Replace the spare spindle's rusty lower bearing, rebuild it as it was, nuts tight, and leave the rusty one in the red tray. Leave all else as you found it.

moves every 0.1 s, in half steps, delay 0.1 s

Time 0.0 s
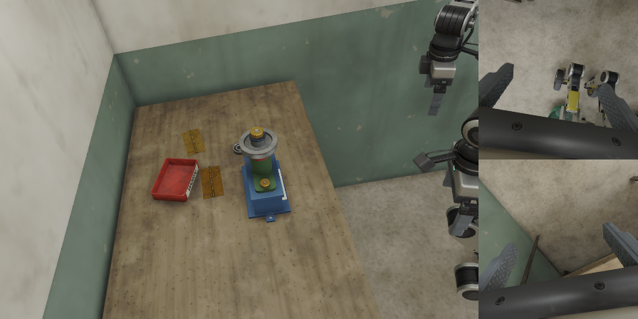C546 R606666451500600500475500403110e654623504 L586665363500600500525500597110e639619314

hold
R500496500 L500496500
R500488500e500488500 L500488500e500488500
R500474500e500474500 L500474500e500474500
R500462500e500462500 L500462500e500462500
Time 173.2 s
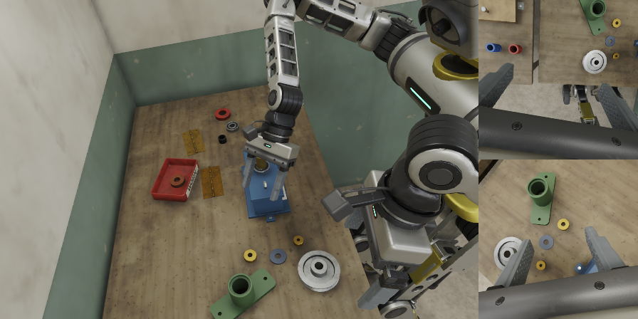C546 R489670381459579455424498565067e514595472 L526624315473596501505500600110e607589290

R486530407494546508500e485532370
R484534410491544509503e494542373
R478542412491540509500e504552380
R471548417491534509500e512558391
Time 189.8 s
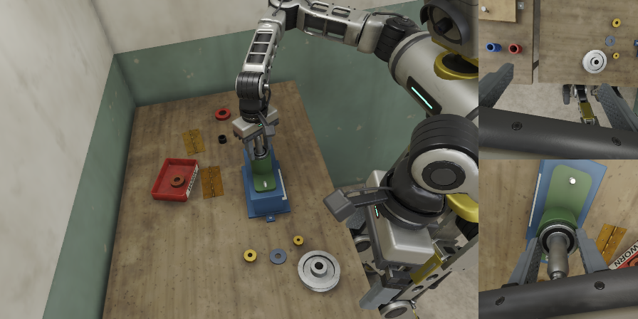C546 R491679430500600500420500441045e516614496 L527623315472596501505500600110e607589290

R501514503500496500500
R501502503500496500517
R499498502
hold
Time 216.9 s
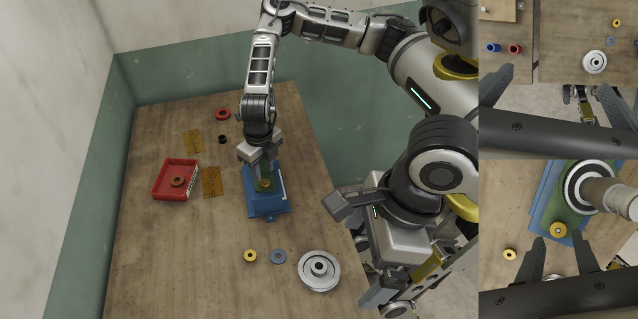C546 R492676413499600503572498569035e511606479 L526624315473596501505500600110e607589290

R497394514501492498500
R494404537500486500500
R490420562500480500500
R487444586499474497500
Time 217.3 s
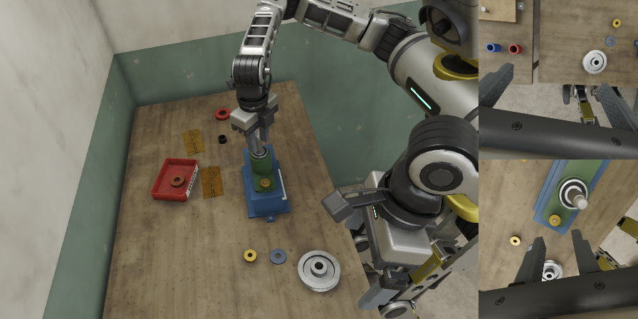C546 R491656421499600503565498576035e516599487 L526624315472596501505500600110e607589290

R485468598499470497500
R483492606500468500500
R482508608500466500500e539522577
R483524606501466498500e540528571
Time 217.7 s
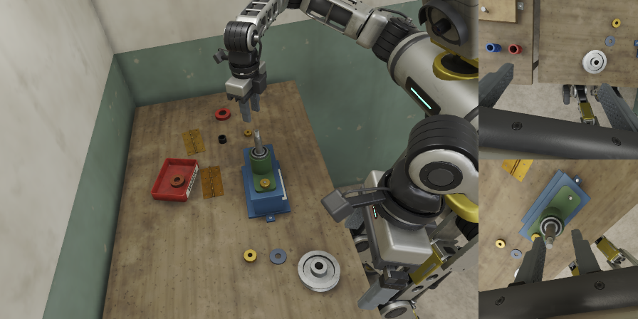C546 R488652442500600502546498589035e524602504 L526624315472596501505500600110e607589290

R485534603500464500500e540534566
R485544598500464500500
R485552594498464499500
R485562589499464497500
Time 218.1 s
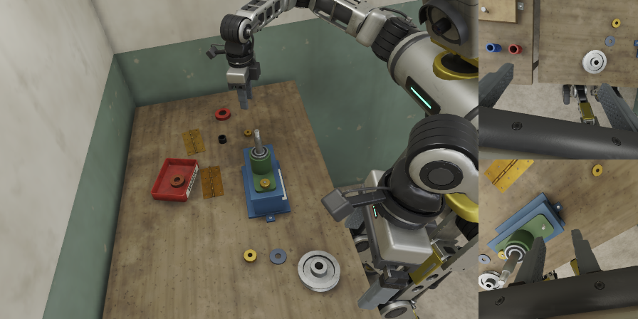C546 R485660461500600501524499597035e530608514 L526623315472596501505500600110e607589290

R485568585500464500500
R488574579500466500500
R490580571500468500500
R490588562500470500500
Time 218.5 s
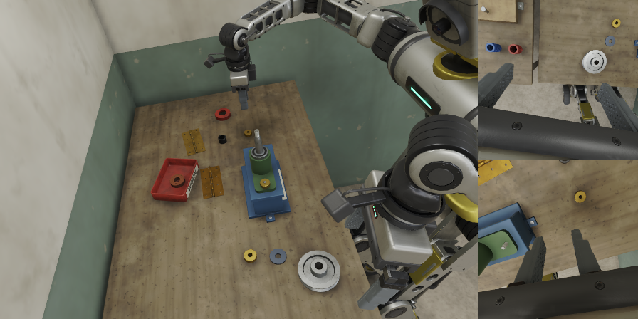C546 R481677480501600500496500600035e538618524 L526624315472596501505500600110e607589290

R490594553499472502500
R493598544499476502500
R494600533500480500500e496518498
R496594520e487512491
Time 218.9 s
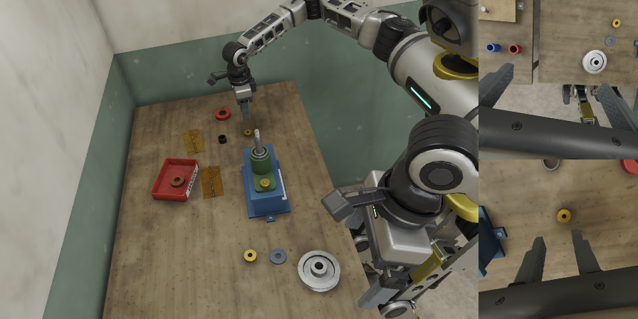C546 R480698490501600500478500598035e540624525 L526623315472596501505500600110e607589290

R498580508
R501548503499500502500
hold
hold
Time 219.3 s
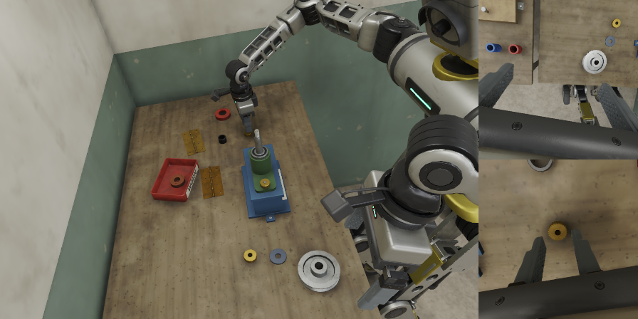C546 R480709492500600500477500597035e538626524 L526623315472596501505500600110e607589290

hold
hold
hold
R498524499
R498546499
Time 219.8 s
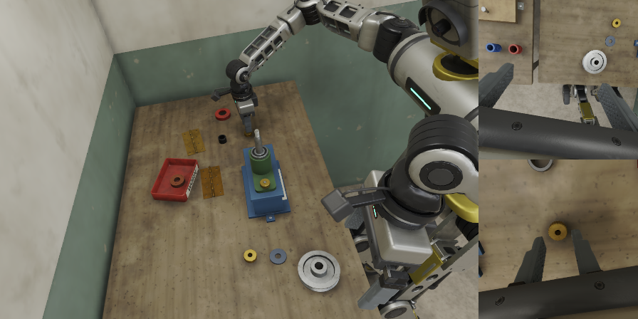C546 R479710491500600500477500597035e537626524 L526623315472596501505500600110e607589290

R500542500
R500524500
R500510500
R500504500500500500465
